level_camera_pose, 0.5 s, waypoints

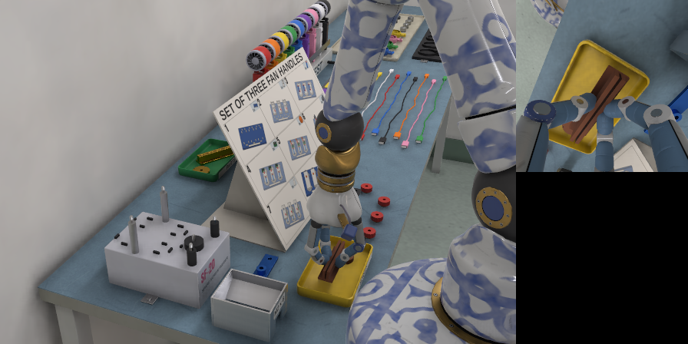R 126 652 862, 0 100 0, -93 0 37, 6, tips 0 -15 146, 5 8 142, -6 7 143. Base. Camera 714, 0 49 87, 100 0 0
R532663465500600500407500537006t500500500i500500500m500500500 B500500500

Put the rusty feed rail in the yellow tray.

R531668464500600500406500535004t500521488i484487487m517486486
